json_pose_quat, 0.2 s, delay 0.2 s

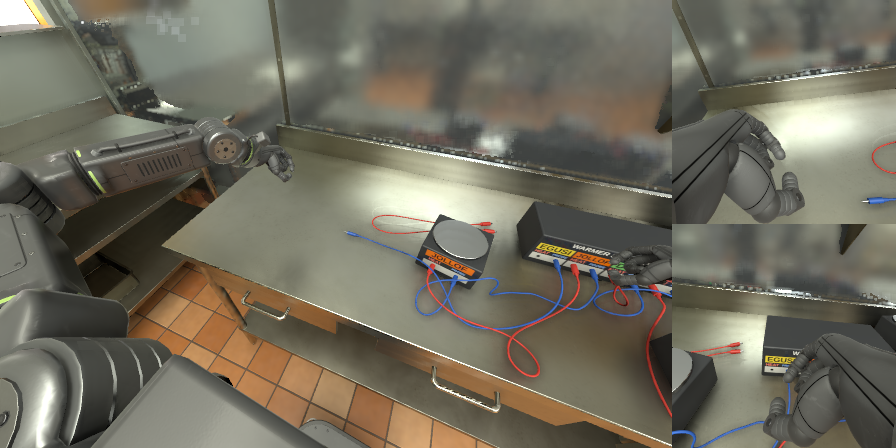R 567 -308 192, 17 51 -84, 95 -30 1, 10, tips 14 24 91, 14 56 92, 5 37 62, -8 34 55, -18 33 50. L 561 364 208, 20 -51 -84, -94 -34 -2, 8, tips 15 -25 90, 15 -54 91, 6 -36 62, -8 -34 55, -18 -33 50. Base. Head 25 45. Camera 127 38 562, 64 30 -71, 42 -91 0
{"right": {"position": [0.567, -0.308, 0.192], "rotation": [0.164, -0.773, -0.570, -0.228], "gripper": 0.010, "thumb": [0.014, 0.024, 0.091], "index": [0.014, 0.056, 0.092], "middle": [0.005, 0.037, 0.062], "ring": [-0.008, 0.034, 0.055], "little": [-0.018, 0.033, 0.050]}, "left": {"position": [0.561, 0.364, 0.208], "rotation": [0.157, 0.782, -0.553, 0.240], "gripper": 0.008, "thumb": [0.015, -0.025, 0.090], "index": [0.015, -0.054, 0.091], "middle": [0.006, -0.036, 0.062], "ring": [-0.008, -0.034, 0.055], "little": [-0.018, -0.033, 0.050]}, "base": [0.000, 0.000, 0.000], "head": [0.435, 0.784]}

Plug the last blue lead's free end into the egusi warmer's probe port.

{"right": {"position": [0.568, -0.310, 0.191], "rotation": [0.165, -0.772, -0.569, -0.228], "index": [0.014, 0.056, 0.091], "ring": [-0.008, 0.034, 0.056]}, "left": {"position": [0.561, 0.362, 0.209], "rotation": [0.156, 0.782, -0.553, 0.240], "thumb": [0.015, -0.024, 0.091], "index": [0.015, -0.055, 0.092], "middle": [0.006, -0.037, 0.062], "little": [-0.017, -0.033, 0.050]}, "base": [-0.009, 0.074, 0.032], "head": [0.433, 0.784]}
